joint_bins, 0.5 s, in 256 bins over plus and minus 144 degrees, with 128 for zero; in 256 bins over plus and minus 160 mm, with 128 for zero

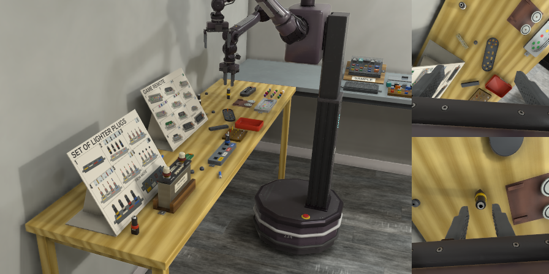R joints 92 19 -112 88 -69 2 81, 486 -68 894, 0 0 -100, -98 20 0, 36. L joints 144 28 -131 104 -69 42 97, 475 166 1166, 0 0 -100, -85 -52 0, 110. Torso joints 779. Base. Camera -359 2368 1661, 35 -85 -40, -93 -38 1

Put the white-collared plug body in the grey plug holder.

128 128 128 128 128 128 128 83 128 129 128 128 128 128 127 255 128 128 128 128
